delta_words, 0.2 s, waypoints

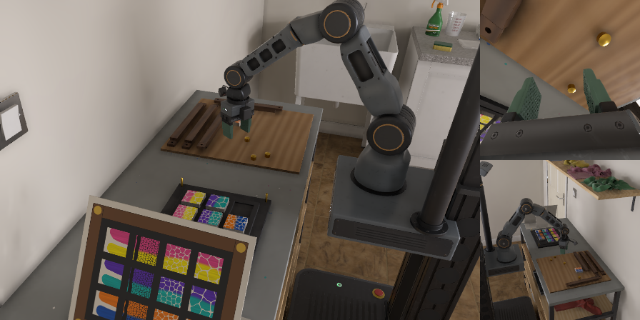R 15 650 1190, 0 100 -1, 76 1 65, 62. Base. Camera 737, 2 54 84, 100 -4 0

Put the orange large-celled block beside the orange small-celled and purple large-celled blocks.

R left 1 down 4 away 57 tipaway 1 ccw 9 B500500500
